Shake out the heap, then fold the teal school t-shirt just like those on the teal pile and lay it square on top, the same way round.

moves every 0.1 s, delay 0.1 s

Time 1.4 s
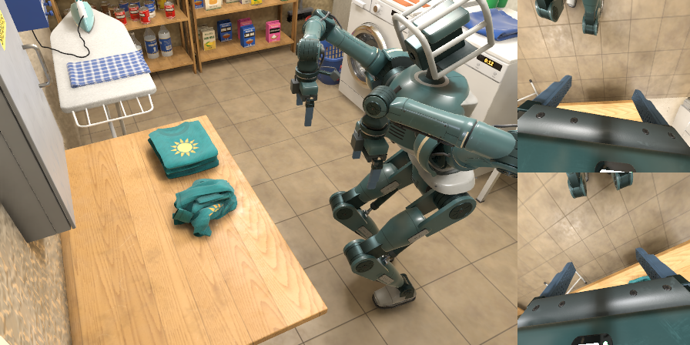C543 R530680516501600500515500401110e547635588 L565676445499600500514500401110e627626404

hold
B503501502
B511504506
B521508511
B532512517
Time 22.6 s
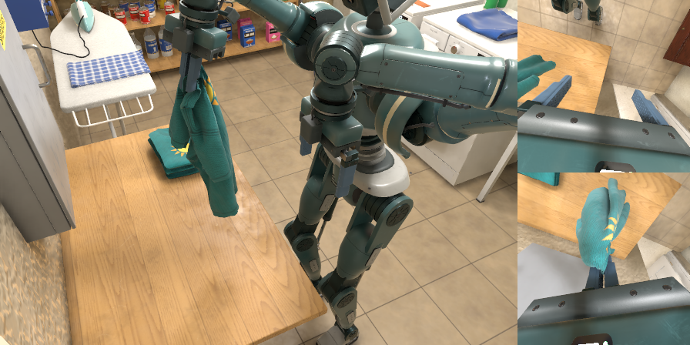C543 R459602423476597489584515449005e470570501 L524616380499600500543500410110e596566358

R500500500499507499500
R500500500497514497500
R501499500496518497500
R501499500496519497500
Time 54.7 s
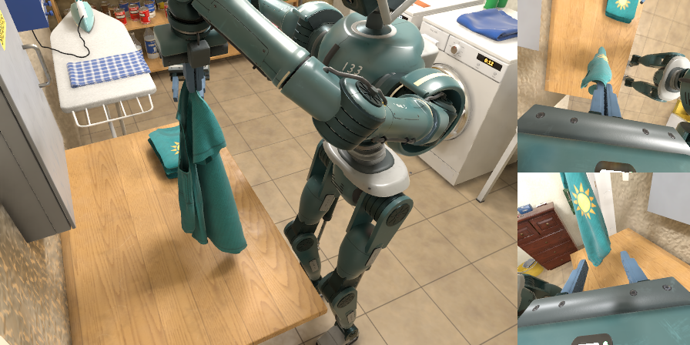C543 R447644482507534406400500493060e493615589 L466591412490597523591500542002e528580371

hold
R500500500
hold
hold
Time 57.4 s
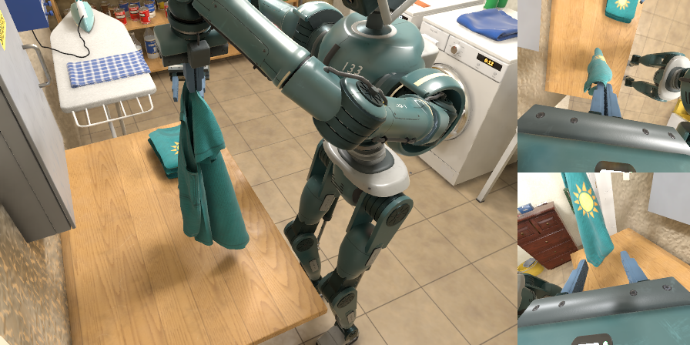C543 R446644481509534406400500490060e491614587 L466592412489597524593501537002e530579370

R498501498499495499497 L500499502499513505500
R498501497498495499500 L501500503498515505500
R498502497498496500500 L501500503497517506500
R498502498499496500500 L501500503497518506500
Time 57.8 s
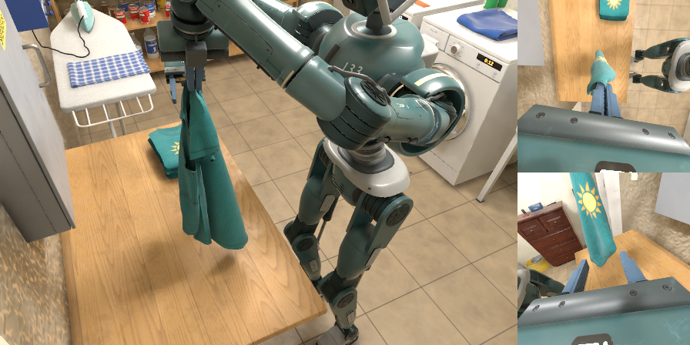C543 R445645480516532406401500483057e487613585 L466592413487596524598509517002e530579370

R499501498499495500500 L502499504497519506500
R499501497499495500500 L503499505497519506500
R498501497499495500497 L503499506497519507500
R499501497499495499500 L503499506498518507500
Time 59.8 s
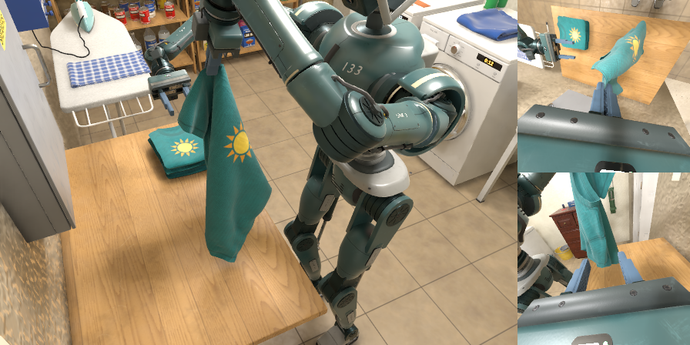C543 R444648474546525414412500453051e470610569 L473590426475594524526531409002e529583368

R501502495499496499500 L504500507494518506500
R500502494500496499500 L503500507494518506500
R501502494500496500500 L503499507495518507500
R501502494499497500500 L503499507495517507500
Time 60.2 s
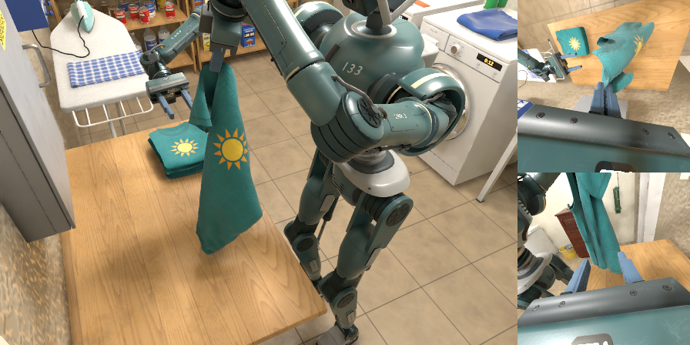C543 R444649471551524417415500448051e468610565 L474590429472593524499524403002e528584369

R502502494499497500500 L503499506495517507500
R502502494499496500500 L503499506495518507500
R501502493500496499500 L502500505495518507500
R502503493500496499500 L501500504495517507500
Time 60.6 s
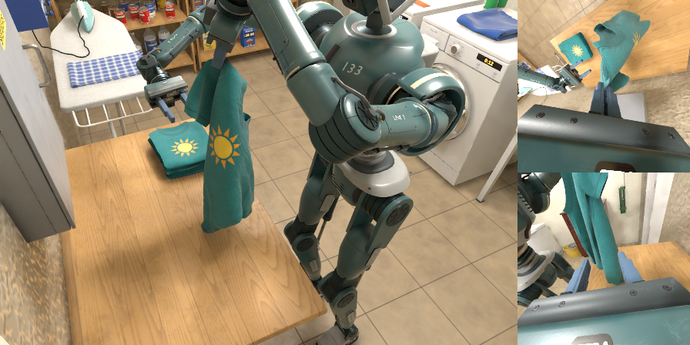C543 R445650469556522420418500443051e464611561 L476590432468592525468514406002e527585369

R502503493499496500500 L501500503495517507500
R502502493499497500500 L501499503496513505500
R502502493500497500500 L501499502496508503500
R502503493500496499500 L501500502496506503500
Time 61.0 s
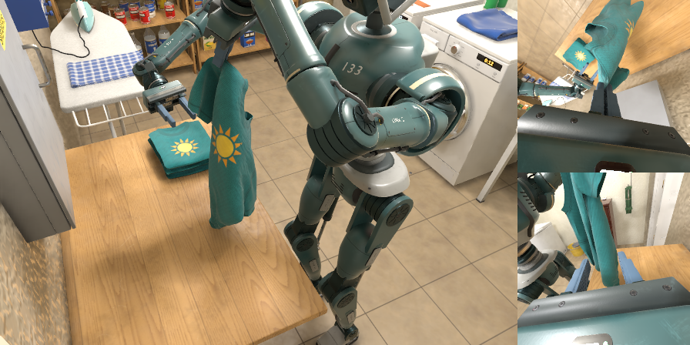C543 R446651465560521423421500439051e462612557 L476590434466591525448504415002e526586369

R502503494499496499500 L501500501497506502500
R501501495 L500500500499504501500
R500500498
hold
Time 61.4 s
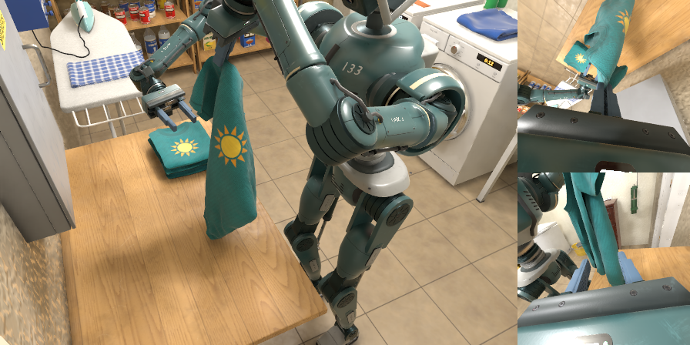C543 R446652463563520425424500435051e461612554 L476590434466591525442500419002e526586369

hold
hold
hold
hold
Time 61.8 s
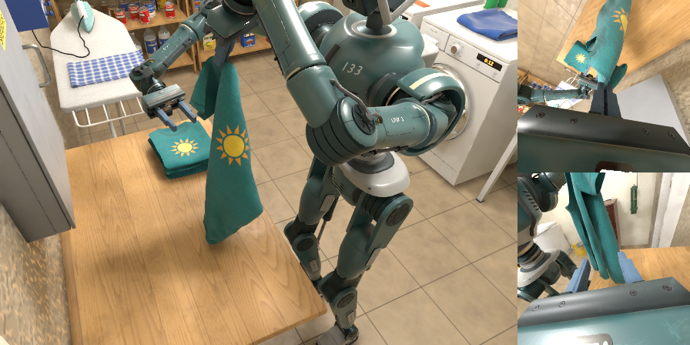C543 R446652463563520425424500435051e461612554 L476590434466591525442500419002e526586369

hold
hold
hold
hold
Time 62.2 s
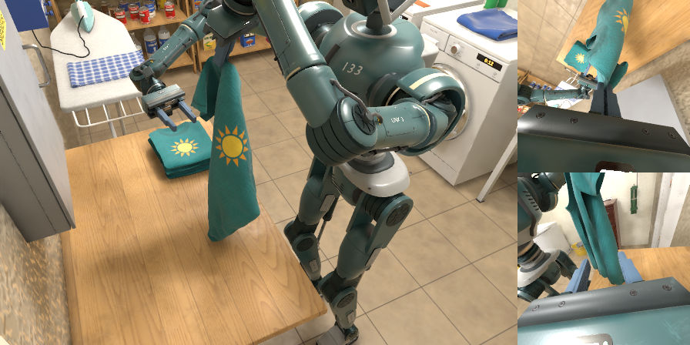C543 R446652463563520425424500435051e461612554 L476590434466591525442500419002e526586369

hold
hold
hold
hold
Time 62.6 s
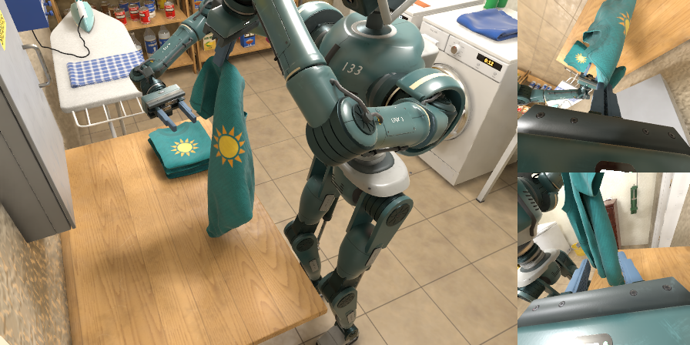C543 R446652463563520425424500435051e461612554 L476590434466591525442500419002e526586369

hold
hold
hold
hold
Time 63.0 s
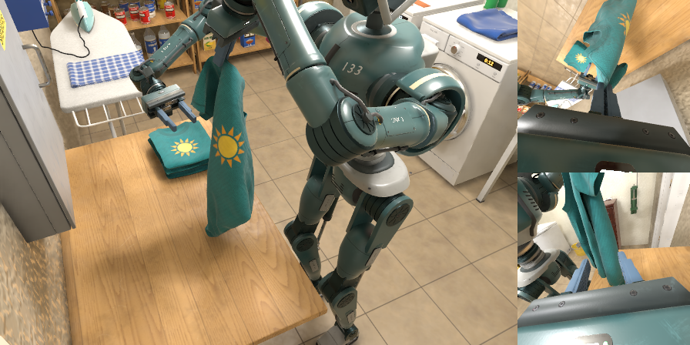C543 R446652463563520425424500435051e461612554 L476590434466591525442500419002e526586369

hold
hold
hold
hold
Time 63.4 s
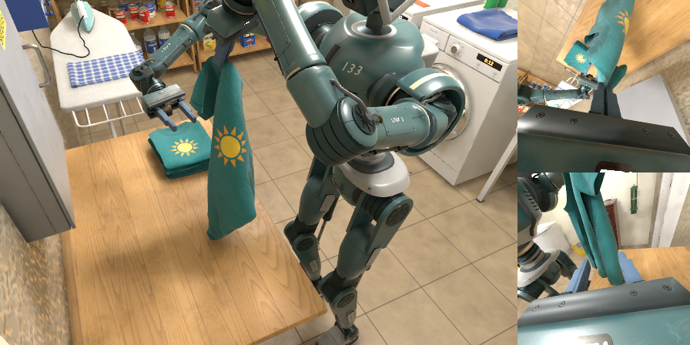C543 R446652463563520425424500435051e461612554 L476590434466591525442500419002e526586369

hold
hold
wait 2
R515502500500502500497
R529503500499504500500e511498521
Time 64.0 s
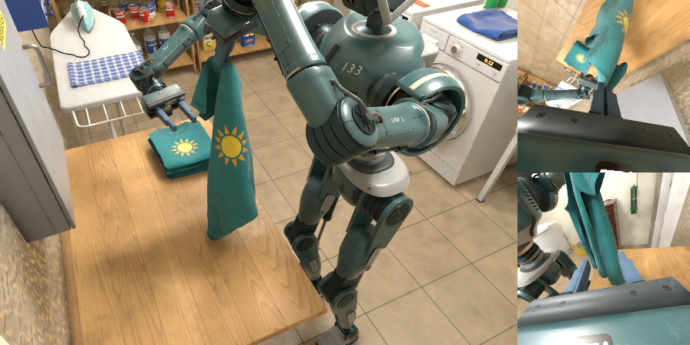C543 R447652463563520425424500436051e461612555 L476590434466591525442500419002e526586369

R534503500498505499496e514498524
R531503499498505499496
R528504498499504499500
R525503498499504499500
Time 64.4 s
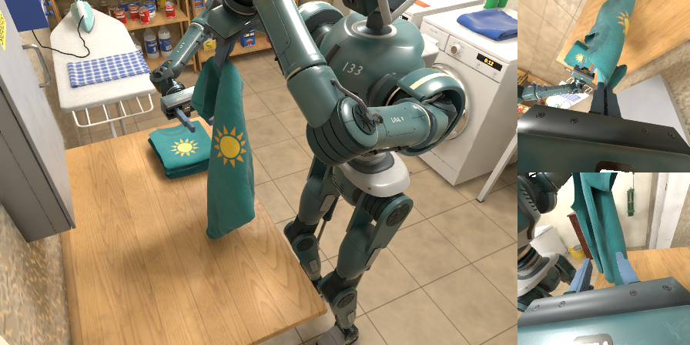C543 R460654463558518420419500441044e467613565 L476590434466591525442500419002e526586369

R522503498499504499500
R519503497499505499496
R516502495499504499500
R515501494499502499500
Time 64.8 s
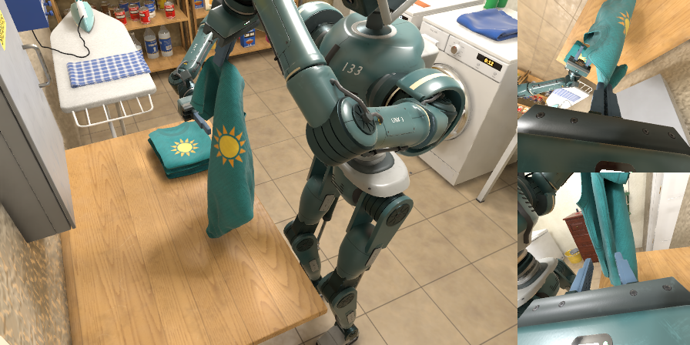C543 R469655462553516417416500446040e470614569 L476590434466591525442500419002e526586369

R513501495499501499500
R511501495499501500496
R508501496499501500500
R506501497499502500500
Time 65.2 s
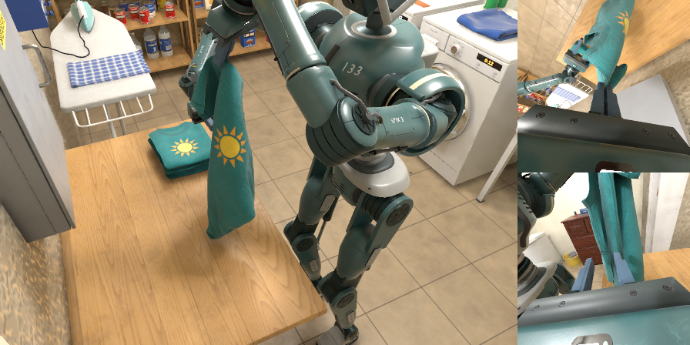C543 R475655459551515415414500448036e471615570 L476590434466591525442500419002e526586369

hold
R501500499
hold
hold
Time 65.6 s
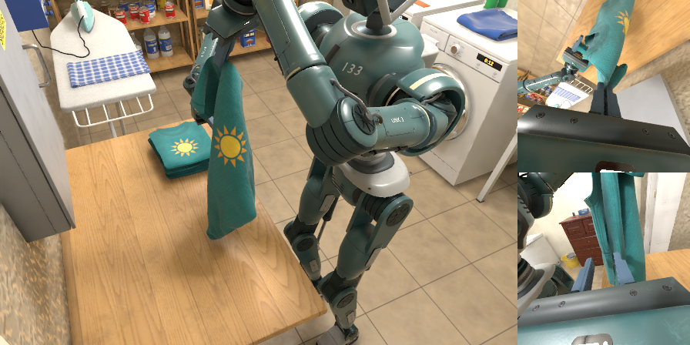C543 R476655459550514414414500450036e471616570 L476590434466591525442500419002e526586369

hold
R503501496
R505501492
R506501490e493498491
R506501490
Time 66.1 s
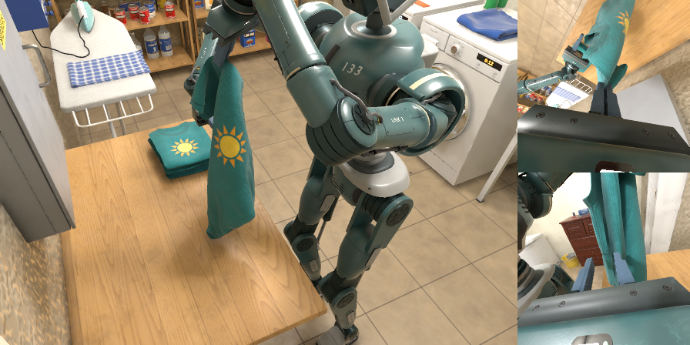C543 R477656457550514415414500449036e470616569 L476590434466591525442500419002e526586369

R506502490
R505502490
R505501490
R506501489
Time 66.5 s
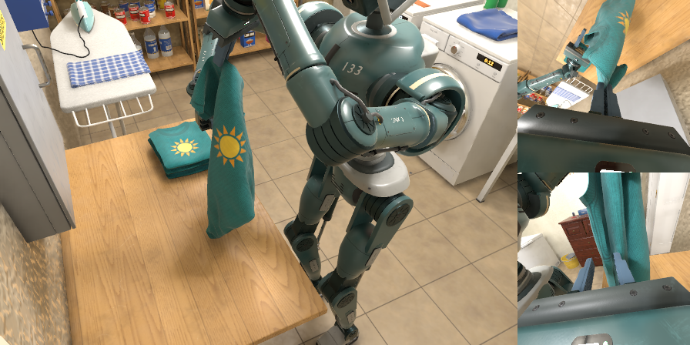C543 R480656452550514414414500450036e467616565 L476590434466591525442500419002e526586369

R506502490
R506502490500500499497
R506502490
R506501490500500500500
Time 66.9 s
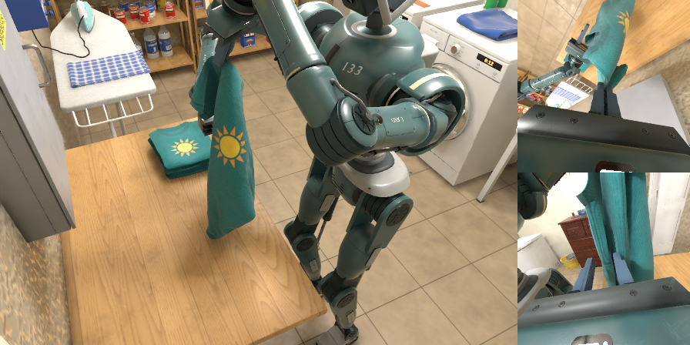C543 R482657448550514414414500450033e465618562 L476590434466591525442500419002e526586369

R504501494
hold
hold
hold
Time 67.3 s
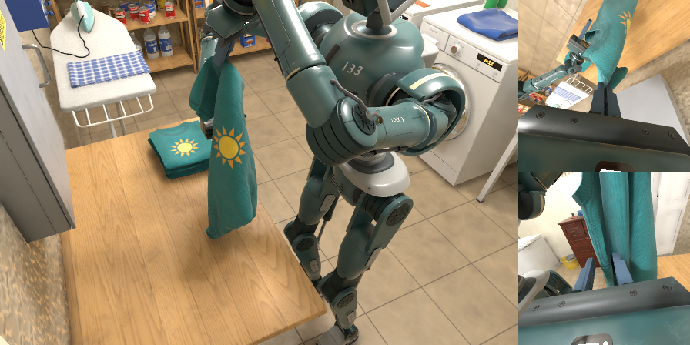C543 R484658446550514415414500449033e464618560 L476590434466591525442500419002e526586369

hold
hold
hold
hold
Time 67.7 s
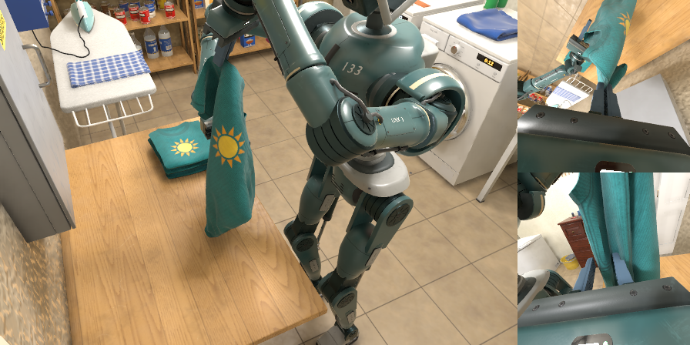C543 R484658446550514415414500449033e464618560 L476590434466591525442500419002e526586369

hold
hold
hold
hold
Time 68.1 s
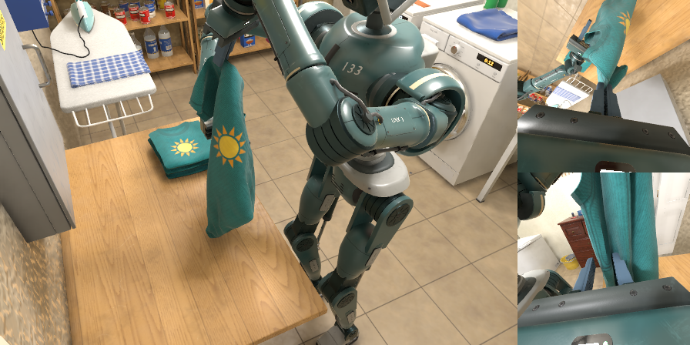C543 R484658446550514415414500449033e464618560 L476590434466591525442500419002e526586369

hold
hold
hold
hold
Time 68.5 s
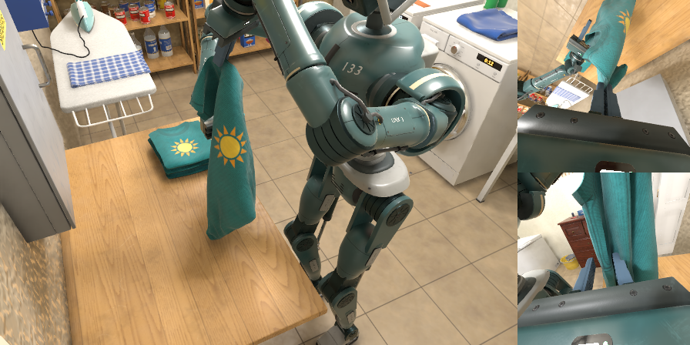C543 R484658446550514415414500449033e464618560 L476590434466591525442500419002e526586369

hold
hold
hold
hold
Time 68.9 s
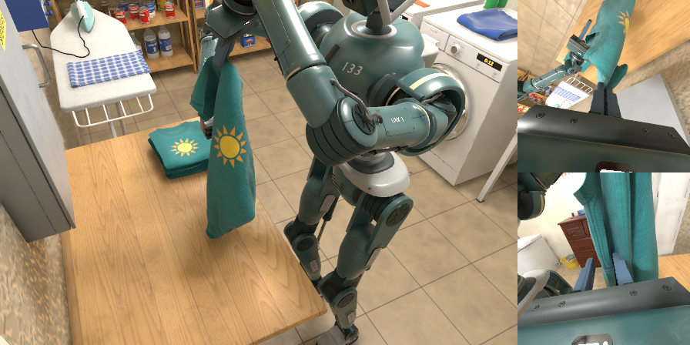C543 R484658446550514415414500449033e464618560 L476590434466591525442500419002e526586369

hold
hold
hold
hold
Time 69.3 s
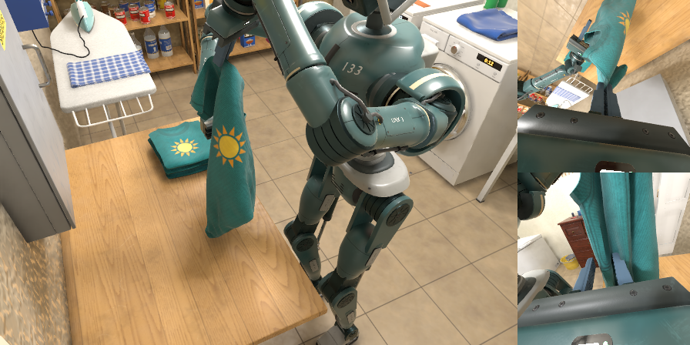C543 R484658446550514415414500449033e464618560 L476590434466591525442500419002e526586369

hold
hold
hold
R500500499500500500492
R500500498500500500467
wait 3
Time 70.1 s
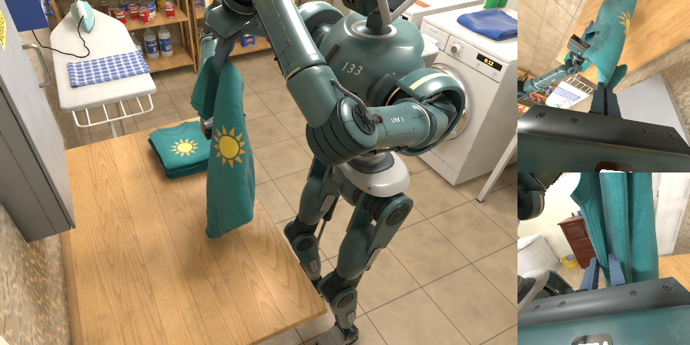C543 R484658445550514415414500449014e464618560 L476590434466591525442500419002e526586369

hold
hold
hold
hold
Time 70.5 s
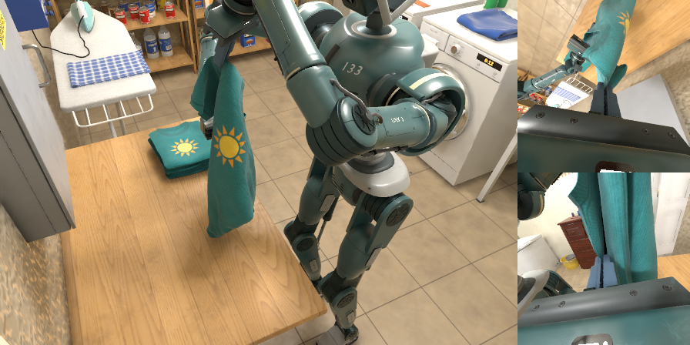C543 R484658445550514415414500449002e464618560 L476590434466591525442500419002e526586369

hold
hold
hold
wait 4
R499500501502500501500 L501500499502493498500
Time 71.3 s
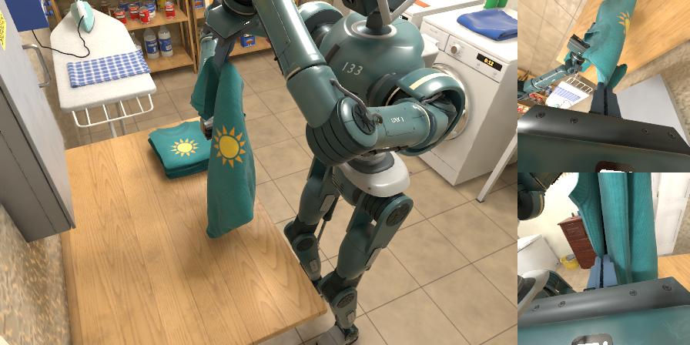C543 R484658445550514415414500449002e464618560 L476590434466591525442500419002e526586369

R498499503504500502500 L501500498504486496500
R497498504505500503500 L501500496506484494500
R497498504505500503500 L501500496506484494500
R497497504505500503500 L502500495506484494500e506496496
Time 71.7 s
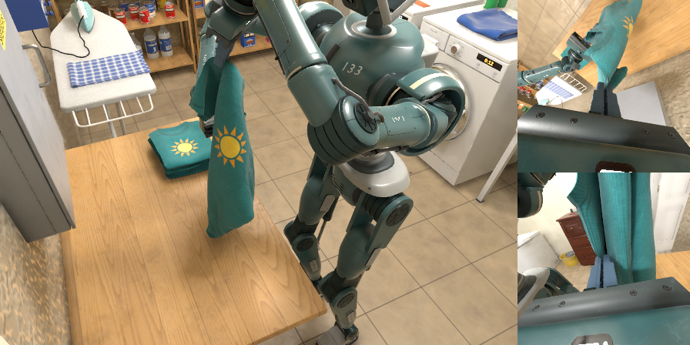C543 R483657446550520416414500449002e464614561 L476590433467591524458509410002e527586368

R497496504505500503500 L502500495506484494500
R497495505505500503500 L502500494506484494500
R496494505505500503500 L501500494506484494500
R495493505504500503500 L501501493506483494500
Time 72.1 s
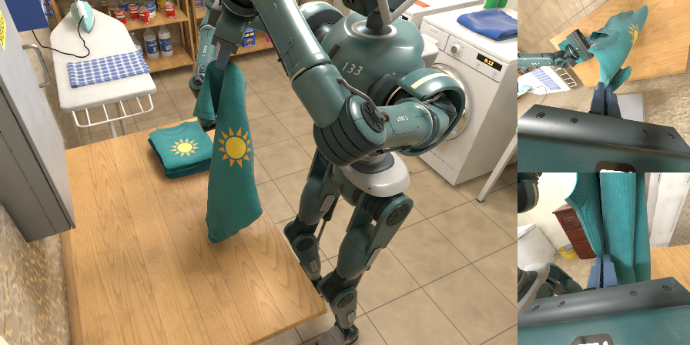C543 R481655448548528417414500449002e465608562 L477590431469592525482520404002e529585367

R495493505504500502500 L501501493506483494500
R495492505505500502500 L502501493506484494500
R495492505506500503500 L502500493506484494500
R495492505507500504500 L502501492505483494500
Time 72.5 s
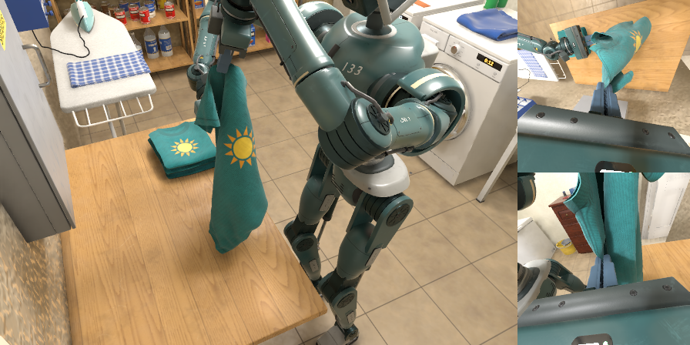C543 R479652450547534419414500449002e466604563 L478590428470592525505528404002e531585365

R494491506508501505500e505488503 L502502491504483494500
R492489508509501505500e506489504 L502502490504483493500
R490487508509501505500e506488504 L503502489504483493500
R488485508509501505500e506488504 L503503487504483493500
